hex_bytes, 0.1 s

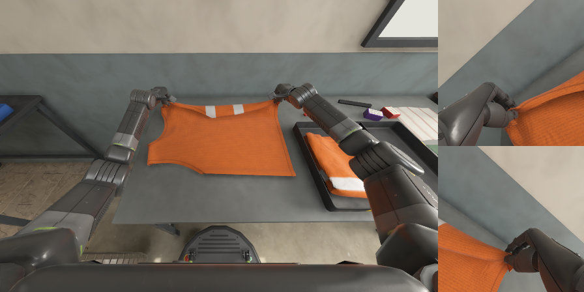R 291 460 633, 0 93 38, 1 -38 93, 0, tips 18 44 124, 23 60 127, 4 56 126, -13 48 122, -27 49 110. L -269 481 643, 1 93 37, -1 37 -93, 0, tips 16 -42 124, 22 -56 127, 3 -54 126, -13 -47 121, -28 -49 110. Base. Head 0 50. Camera 559, 0 80 60, 100 0 0

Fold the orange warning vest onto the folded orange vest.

8017DA808814801800FFF8008008008008008008008008008008008008008008008008148067E57FB7F3FFF800800800800800800800800800800800800800800800800800800800800
